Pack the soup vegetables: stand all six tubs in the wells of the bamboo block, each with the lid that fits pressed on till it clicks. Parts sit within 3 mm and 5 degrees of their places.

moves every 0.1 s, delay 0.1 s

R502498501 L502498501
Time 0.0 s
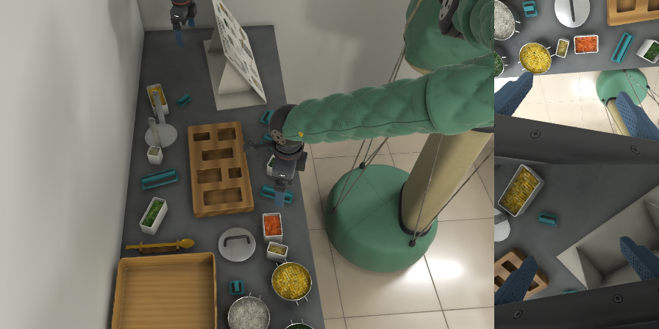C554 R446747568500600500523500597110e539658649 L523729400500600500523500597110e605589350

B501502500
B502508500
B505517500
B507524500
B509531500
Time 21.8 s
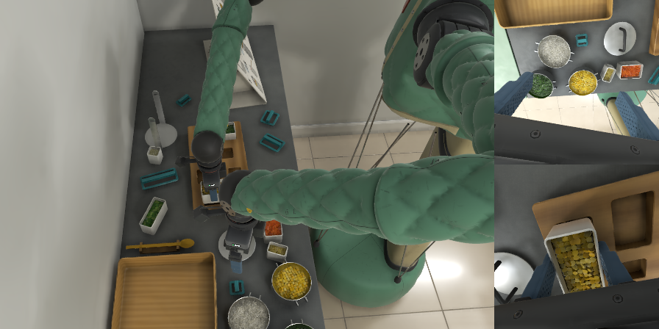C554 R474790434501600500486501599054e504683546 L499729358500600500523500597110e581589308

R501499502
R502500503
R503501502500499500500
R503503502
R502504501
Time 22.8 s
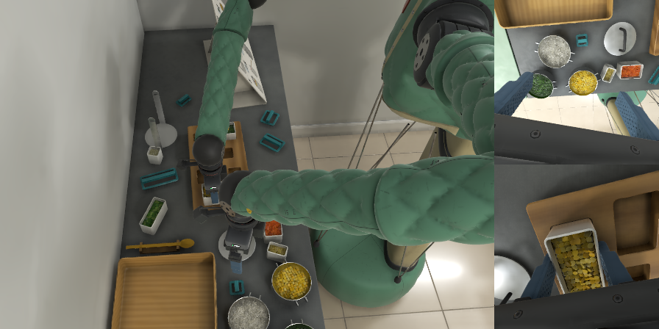C554 R474794434501600500485500599054e504686546 L499729358500600500523500597110e581589308

R501504500
R501504500500500501500
R501504501
hold
hold
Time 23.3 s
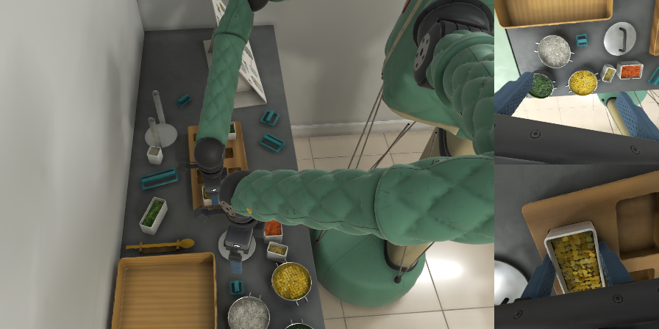C554 R474797434500600500486500599054e505687545 L499729358500600500523500597110e581589308

hold
R501500500500500500512
hold
hold
R502498501
R502494501
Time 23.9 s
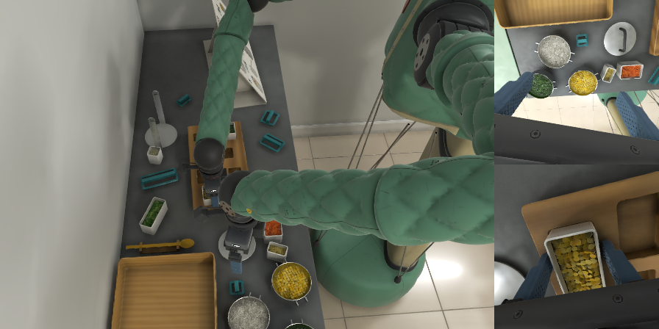C554 R474798434500600500486500599066e505688545 L499729358500600500523500597110e580589308

R501485501
R498477503500503500500
R493476507500508500500
R488480512500513500500
R485487514500516500500
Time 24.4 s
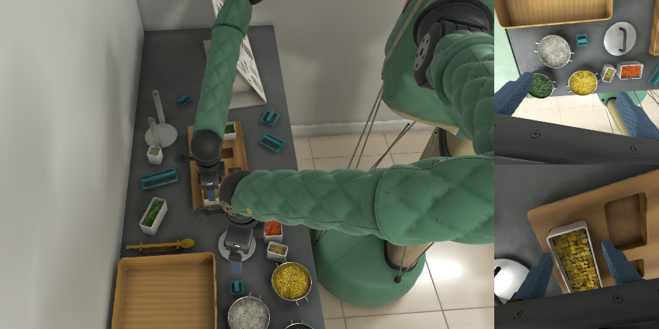C554 R472789436500600500493500600066e504683548 L499729358500600500523500597110e581589308

R483491514500519500488
R483495514500519500500
R483497515500518500500
R483498515500518500500
R483499515500518500500
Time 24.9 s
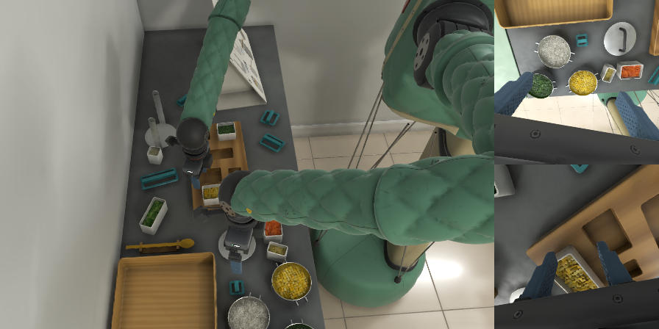C554 R462786443500600500527500596054e504682553 L499729358500600500523500597110e581589308

R483499515500519501500
R484499515500518501500
R483498515500518500500e500503498
R483498515500518500500
R482498515500518501500
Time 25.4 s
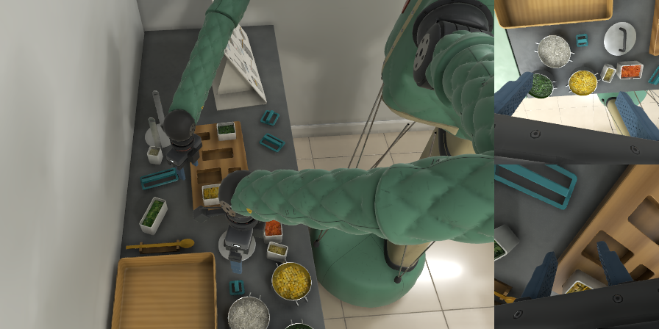C554 R452787451501600500558500582054e504683557 L499729358500600500523500597110e581589308

R483498515500519501500
R483499515500519500500
R483499515500518500500
R482498515500518500500
R482498515500519500500
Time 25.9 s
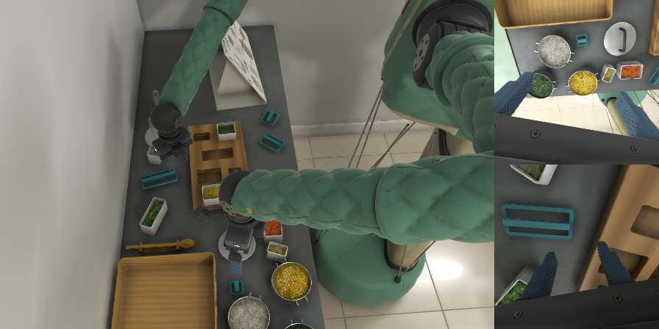C554 R443787459500600500582500558054e504683559 L499729358500600500523500597110e581589309

R483498515500519501500
R484499515500518501500
R483499515500518500500
R483499515500518500500
R483498514500518501500
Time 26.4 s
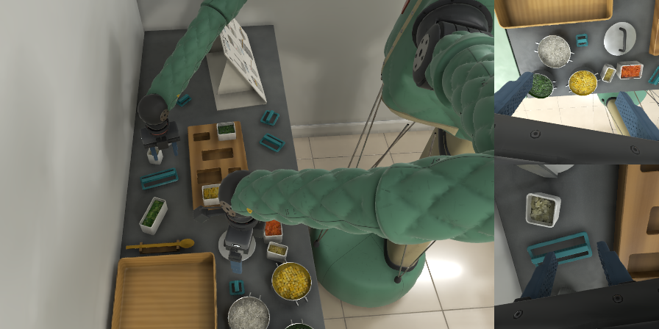C554 R433787467501600500597499526054e505685560 L499729358500600500523500597110e581589309

R483498514500518501500
R483499515500518501500
R485500514500517500500
R487500512500515500500
R490502509500511501500
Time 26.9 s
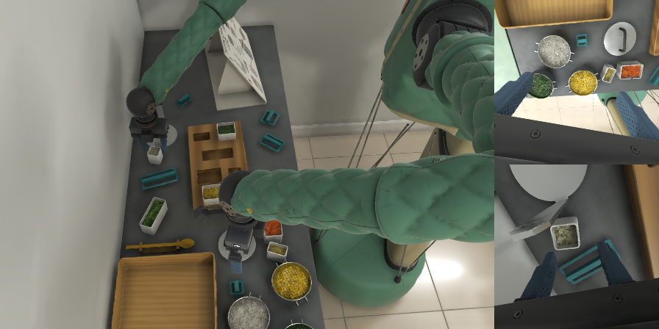C554 R423787474501600500600499494054e505686560 L499729358500600500523500597110e581589309

R495505505500506501500
R499507503500502500500
hold
hold
hold
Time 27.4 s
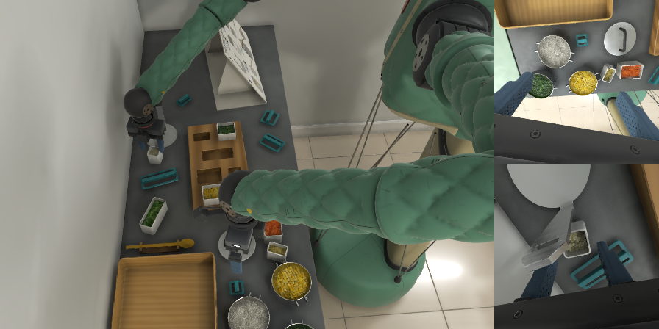C554 R421790475501600500599499486054e506688559 L499729358500600500523500597110e581589309

hold
hold
R501505500
R501512500500501500500
R501517499
R501517500
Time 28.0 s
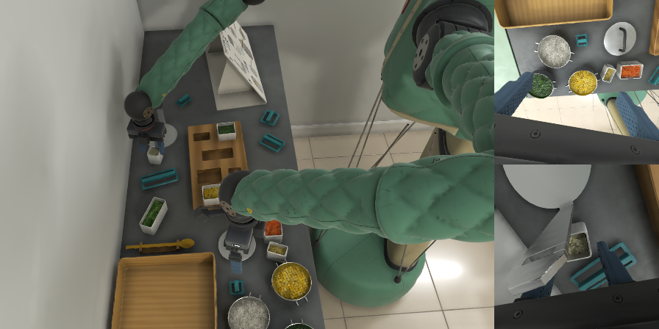C554 R421794475501600500599499485054e506690557 L499729358500600500523500597110e581589309

R502515500
R502509501
R501503501
hold
hold
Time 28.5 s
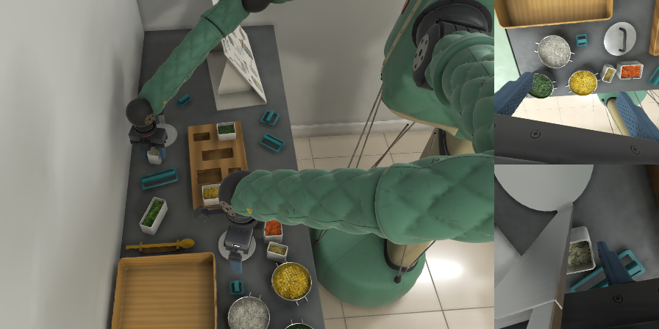C554 R420800475501600500599499485054e507694554 L499729358500600500523500597110e581589309

R502498501500500501480
hold
hold
hold
R502496500
R505488500500497500493
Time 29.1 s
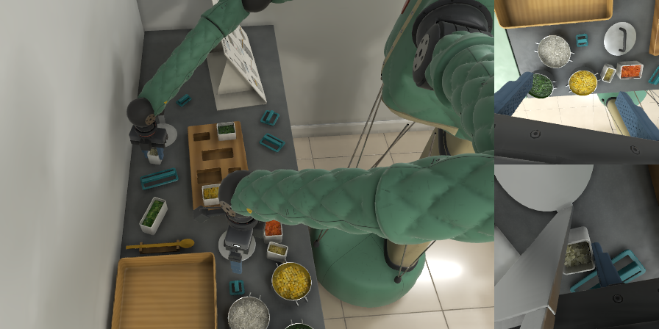C554 R421800475500600500599500485039e507694555 L499729358500600500523500597110e581589309

R508479499500494500504
R515477497500489500500
R523480495500484500500
R526484495500482500500
R526487495500481499500
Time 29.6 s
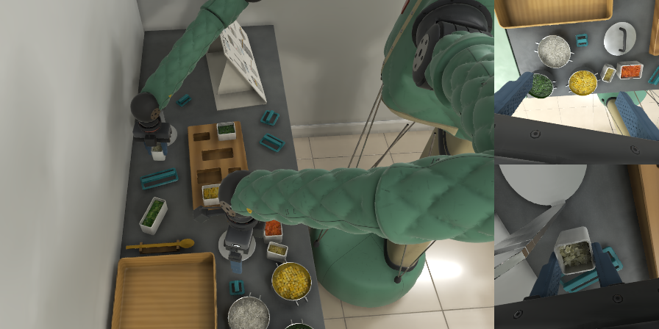C554 R426793474500600500600500500039e506688561 L499729358500600500523500597110e581589309

R527491495500481499500
R527493494500480499500
R527494494500480500500
R527495495500480500500
R527495495500481500500
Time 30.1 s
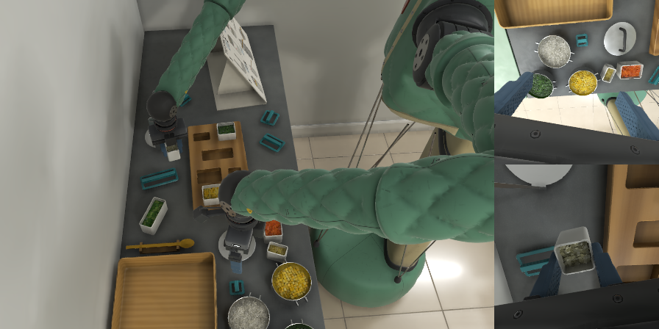C554 R440788470500600500593500536039e506684568 L499729358500600500523500597110e581589309

R527495494500481499500
R527496494500481499500
R527497495500481500500
R527497495500481500500
R526496495500481500500
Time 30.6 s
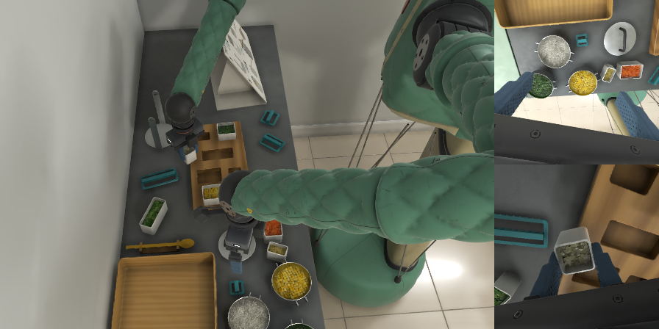C554 R454787467500600500575500566039e506681572 L499729358500600500523500597110e581589309

R525496494499481500500e498497495
R526497494499481500500
R527497494500481499500
R527497495500481499500
R527497494500481500500
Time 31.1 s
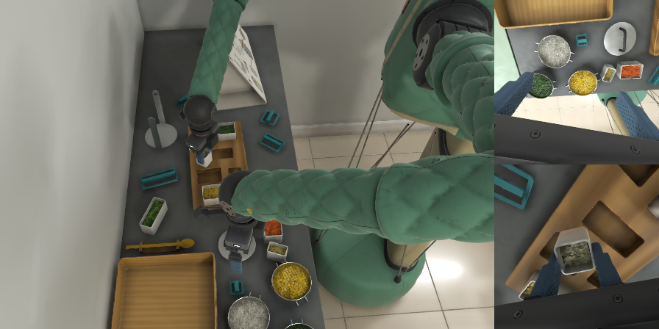C554 R467786464500600500547500588039e506678573 L499729358500600500523500597110e581589309

R527497495500481500500
R526497495500481500500
R526498495500481500500
R526499494500481500500
R525500494500482500500
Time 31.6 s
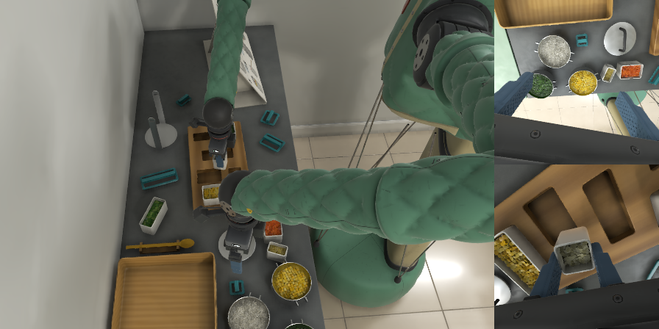C554 R481786460500600500513500599039e505676573 L499729358500600500523500597110e581589308

R522502496500484500500
R517503497500488500500
R512506498500492499500
R506509500
R503507501500499500500
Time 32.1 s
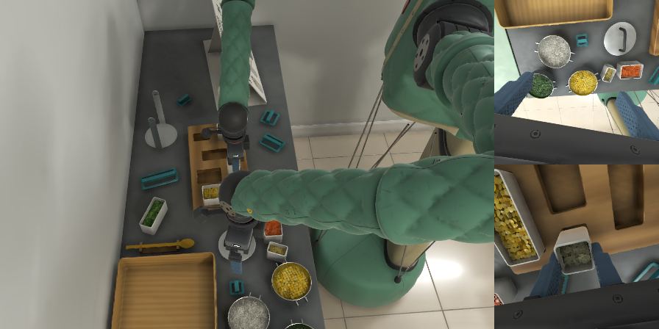C554 R491788458500600500487500599039e505676571 L499729358500600500523500597110e581589308

hold
hold
hold
R501499501
R502501501
R502502501
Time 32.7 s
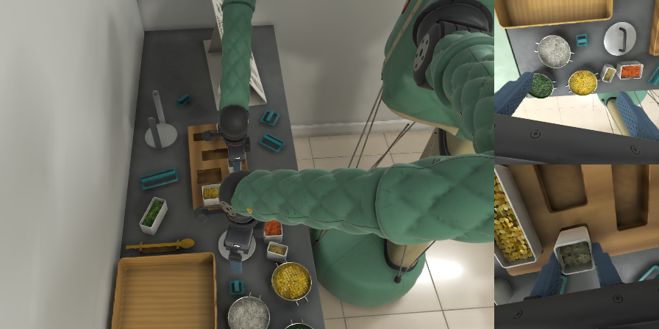C554 R491790458500600500486500599039e505677570 L499729358500600500523500597110e581589308

R501503501
R501504501
R501504501
R501504500
R501504500
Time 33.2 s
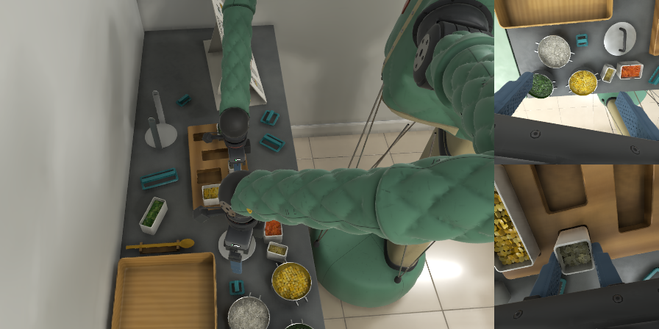C554 R491793458500600500486500599039e505679570 L499729358500600500523500597110e581589308

R501504501
R501504501
R501505501
R502505501
R502504501
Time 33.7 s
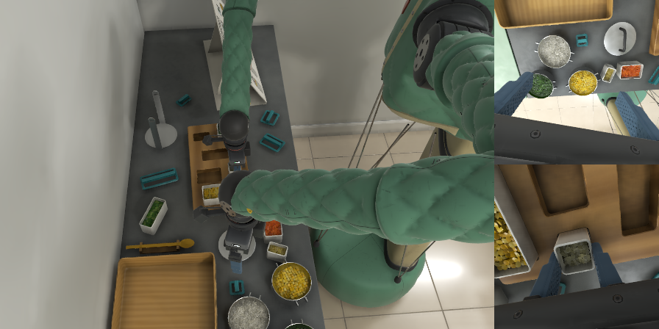C554 R491796458500600500486500599039e506681569 L499729358500600500523500597110e581589308

hold
hold
R501500501500499500513
hold
hold
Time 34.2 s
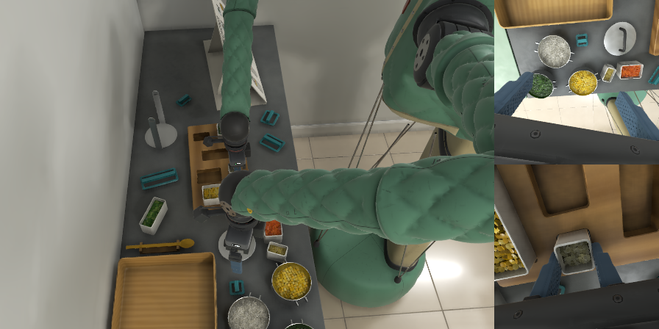C554 R491797458500600500486500599048e506682569 L499729358500600500523500597110e581589308

hold
R501496500
R500487501
R497478501
R488472500500499500500
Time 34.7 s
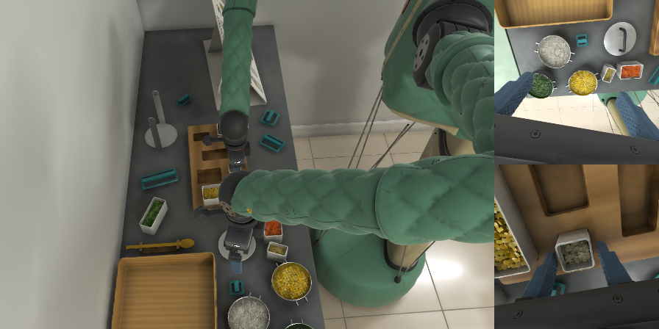C554 R491794458500600500486500599052e505681569 L499729358500600500523500597110e581589308

R478473499500498500500
R465479500500497500500
R456488500500496500482
R452496499500495500500
R451502499500495501500
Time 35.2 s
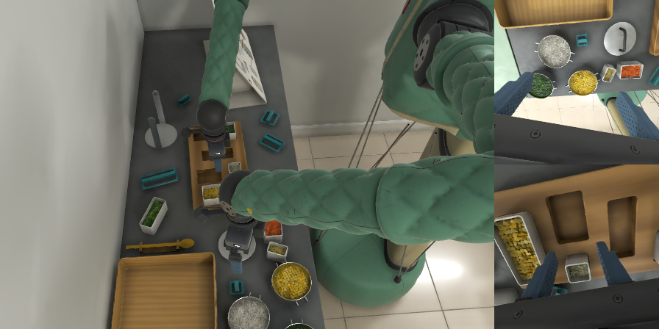C554 R473784457501600500480500598044e504674569 L499729358500600500523500597110e581589308

R452507500500496501500
R452509499500496501500
R452510500500495500500
R452510499500495501500
R454511500500496501500
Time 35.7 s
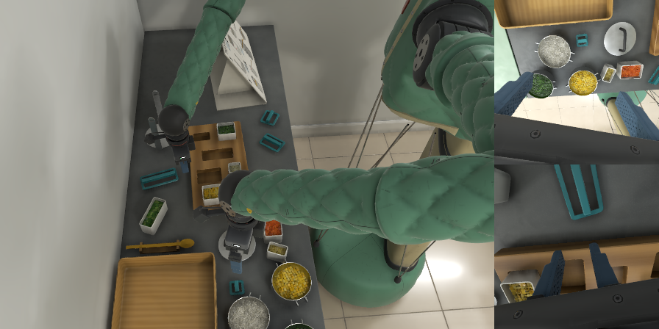C554 R447789457501600500472500596034e504679558 L499729358500600500523500597110e581589309

R457510499500496501500
R464509500500497501500
R474509500500498501500
R485509501
R496509501500499501500
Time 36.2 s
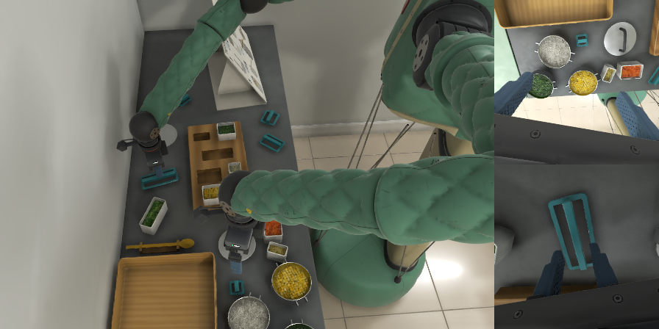C554 R427795456501600500467500594034e505687544 L499729358500600500523500597110e581589309

R500505501
hold
hold
R502500501
R502506500
R502513500
